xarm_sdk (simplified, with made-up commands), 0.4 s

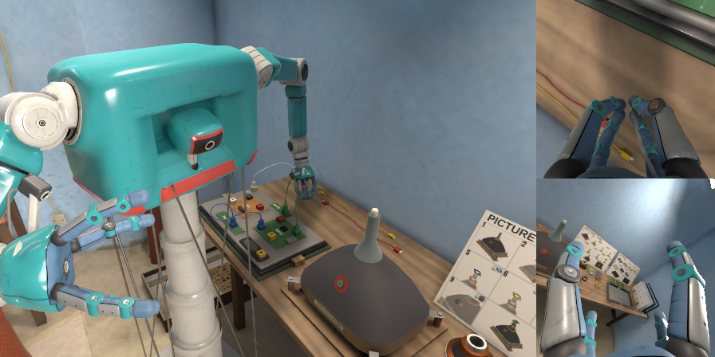R 439 -319 544, 53 84 -7, 85 -53 1, 126, tips 0 -73 123, 72 0 123, 0 72 123, -72 0 123. L 6 592 47, 35 -10 -93, -54 -83 -11, 11, tips 0 14 125, 9 0 123, 0 -10 123, -16 0 126. Base. Camera 742 -454 801, -59 65 -47, 74 67 0
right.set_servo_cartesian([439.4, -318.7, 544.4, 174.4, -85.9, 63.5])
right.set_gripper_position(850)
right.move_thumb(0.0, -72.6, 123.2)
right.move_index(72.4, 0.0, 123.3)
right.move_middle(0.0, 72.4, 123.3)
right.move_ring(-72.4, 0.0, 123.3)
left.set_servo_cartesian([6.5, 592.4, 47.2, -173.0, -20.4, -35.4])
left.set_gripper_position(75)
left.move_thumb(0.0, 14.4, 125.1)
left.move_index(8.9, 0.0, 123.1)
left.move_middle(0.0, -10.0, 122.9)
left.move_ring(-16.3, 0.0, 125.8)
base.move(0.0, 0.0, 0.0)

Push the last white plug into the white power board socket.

right.set_servo_cartesian([439.2, -318.8, 544.1, 175.2, -85.9, 62.7])
left.set_servo_cartesian([38.9, 616.7, 34.7, -155.2, -30.6, -33.5])
left.set_gripper_position(0)
left.move_thumb(0.0, 8.8, 122.9)
left.move_index(8.8, 0.0, 123.1)
left.move_middle(0.0, -9.9, 122.9)
left.move_ring(-7.2, 0.0, 121.9)
